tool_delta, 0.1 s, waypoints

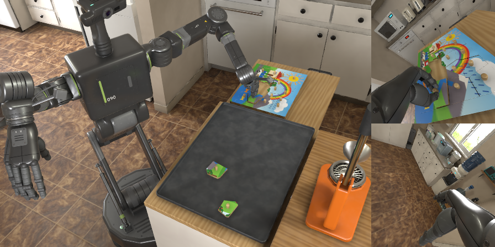R -402 642 535, 0 100 0, 14 0 -99, 96, tips 15 -12 123, 21 106 124, 4 106 125, -13 107 122, -28 104 102. L 242 1087 1341, 3 100 2, -34 3 -94, 5, tips 15 -36 124, 23 -57 126, 7 -56 125, -10 -42 58, -22 -41 52. Base. Camera 1102, -6 68 73, 100 8 0

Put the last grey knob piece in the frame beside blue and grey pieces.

R500500500500500498500 L499501508500500500495t500494498i500503499m500504498r500500500l500500500 B500500500
